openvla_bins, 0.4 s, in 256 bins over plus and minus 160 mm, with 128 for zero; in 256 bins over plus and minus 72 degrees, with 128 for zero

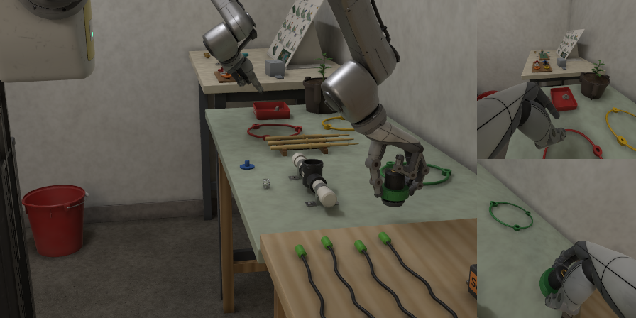R 300 56 1231, 3 95 30, 97 -10 22, 47, tips 13 19 134, 27 82 135, 7 82 135, -11 47 60. L 59 -213 1890, 59 72 37, 21 30 -93, 10, tips 16 -32 134, 16 -70 136, 7 -47 80, -11 -43 72. Camera 500, -2 -95 -30

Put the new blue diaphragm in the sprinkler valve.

128 128 128 128 128 128 80 128 128 128 128 128 128 128 128 128 128 128 128 106 150 57 127 140 132 26 128 128 128 128 128 128 128 128 128 128 128 128
